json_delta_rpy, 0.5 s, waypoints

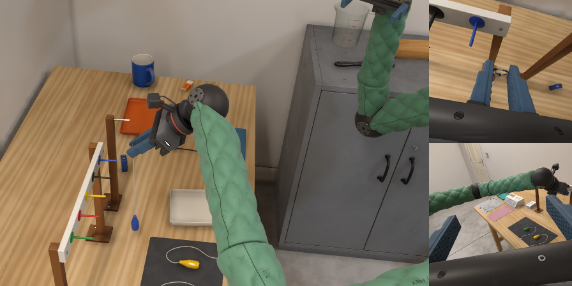R 487 -236 1362, 35 93 -7, 93 -35 -1, 110. L 934 113 1100, 74 13 -66, 17 -98 0, 19. Camera 597 967 1879, 14 -76 -64, -97 -24 7

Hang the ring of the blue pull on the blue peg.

{"right": {"position": {"x": 0.3, "y": 0.5, "z": -0.4}}, "left": {"position": {"x": 5.5, "y": 43.3, "z": -1.5}, "rotation": {"roll": -0.1, "pitch": 0.5, "yaw": 0.0}, "grip": 0.11}}
